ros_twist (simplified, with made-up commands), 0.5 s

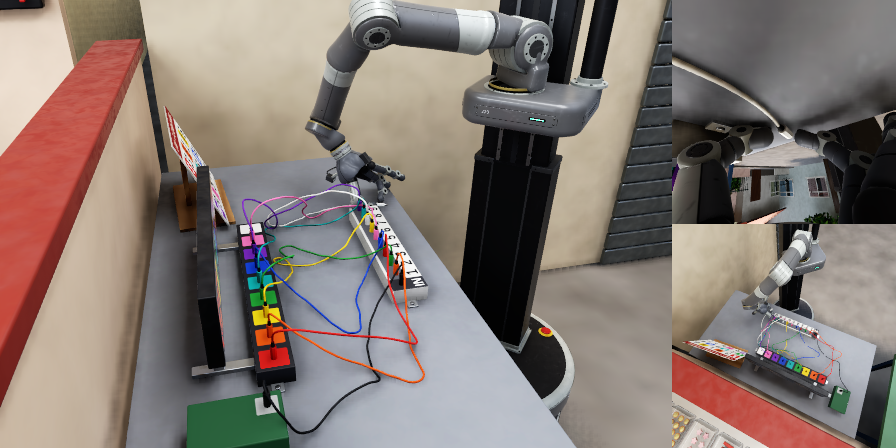R 201 -302 810, -12 60 -79, -99 -4 11, 25, tips 0 -25 158, 30 125 157, 0 23 160, -30 125 157. Base. Camera 1479 369 1535, -74 -47 -48, -53 85 -1

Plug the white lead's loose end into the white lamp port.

twist: {linear: {x: 0.000, y: 0.000, z: 0.000}, angular: {x: 0.00, y: 0.00, z: 0.00}}
gripper: {position: 0.011}
thumb: {thumb_x: 0.000, thumb_y: 0.012, thumb_z: -0.001}
index: {index_x: 0.000, index_y: 0.000, index_z: 0.000}
middle: {middle_x: 0.000, middle_y: -0.017, middle_z: 0.000}
ring: {ring_x: 0.000, ring_y: 0.000, ring_z: 0.000}
cmd_vel: {linear: {x: 0.000, y: 0.000}, angular: {z: 0.000}}
